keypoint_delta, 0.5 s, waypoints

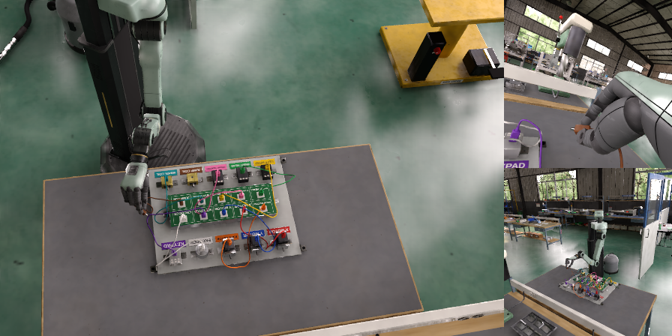R -262 1778 796, 13 76 -64, -31 -58 -75, 1, tips 19 42 149, 22 69 151, 8 54 76, -13 51 67. Base. Camera 2754, 7 87 48, 100 -8 0

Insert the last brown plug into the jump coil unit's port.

R557466556486500496507503504t502517495i503483494m500500500r500500500 B500500500
